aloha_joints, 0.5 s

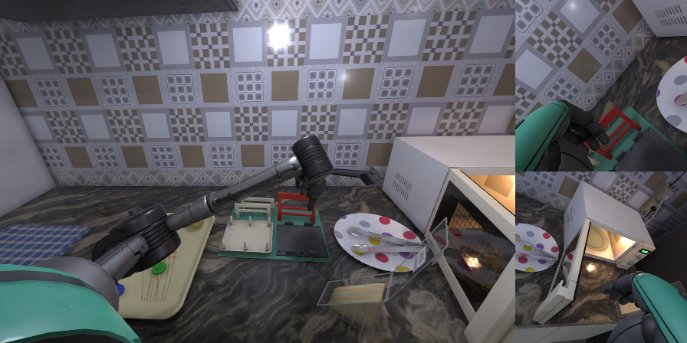R joints -2 132 36 116 113 -65 48, 428 -204 397, 0 1 -100, 100 0 0, 96, tips 15 -12 123, 21 106 124, 4 106 125, -13 107 122, -28 104 102. L joints 62 42 -48 108 26 -96 54, 570 212 204, 16 15 -98, -95 -25 -19, 31, tips 15 -23 124, 21 -69 126, 4 -69 125, -12 -69 122, -27 -75 109. Torso joints 318. Base. Head 34 23. Camera 102 52 517, 74 52 -43, 56 -83 -3
[1.084, 0.729, -0.844, 1.886, 0.457, -1.671, 0.949, 0.33, 0.015, -0.023, 0.124, 0.021, -0.069, 0.126, 0.004, -0.069, 0.125, -0.012, -0.069, 0.122, -0.027, -0.075, 0.109, -0.033, 2.305, 0.627, 2.016, 1.970, -1.141, 0.837, 1.00, 0.015, -0.012, 0.123, 0.021, 0.106, 0.124, 0.004, 0.106, 0.125, -0.013, 0.107, 0.122, -0.028, 0.104, 0.102, 0.318, 0.000, 0.000, 0.000, 0.599, 0.398]

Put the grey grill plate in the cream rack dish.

[0.858, 0.789, -0.997, 1.910, 0.121, -1.572, 1.230, 0.25, 0.015, -0.027, 0.124, 0.021, -0.066, 0.126, 0.004, -0.066, 0.125, -0.012, -0.067, 0.122, -0.027, -0.069, 0.109, -0.033, 2.305, 0.627, 2.016, 1.970, -1.141, 0.836, 1.00, 0.015, -0.012, 0.123, 0.021, 0.106, 0.124, 0.004, 0.106, 0.125, -0.013, 0.107, 0.122, -0.028, 0.104, 0.102, 0.318, 0.000, 0.000, 0.000, 0.598, 0.398]
